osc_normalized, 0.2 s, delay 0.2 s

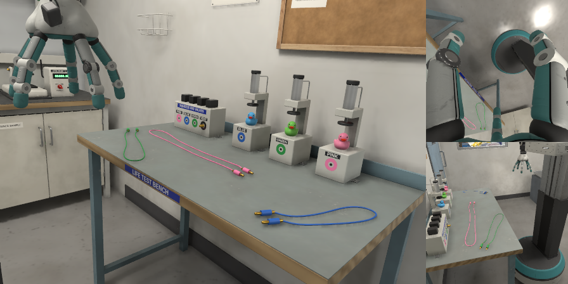R 34 -329 279, 1 0 -100, 0 100 0, 158, tips 0 -90 147, 85 -28 147, 53 73 147, -53 73 147, -85 -28 147. Base. Camera -247 -849 358, 78 57 -27, 60 -79 7

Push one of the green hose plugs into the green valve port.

[0.005, 0.001, -0.054, 0.000, 0.000, 0.000, -1.00, 0.000, 0.000, 0.000, 0.000, 0.000, 0.000, 0.000, 0.000, 0.000, 0.000, 0.000, 0.000, 0.000, 0.000, 0.000, 0.000, 0.000, 0.000]
